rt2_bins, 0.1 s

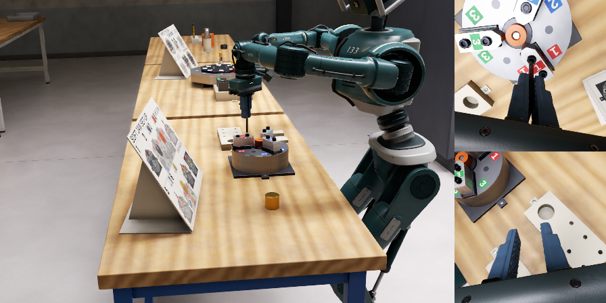R 402 -302 199, 31 55 -77, 86 -50 -1, 26. L 445 -26 184, 0 0 -100, 76 65 0, 6. Base. Camera 671 1836 692, -8 -94 -32, -100 9 -2

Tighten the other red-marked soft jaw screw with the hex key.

0 128 128 128 128 128 128 195 128 128 130 128 128 172 255 128 128 128
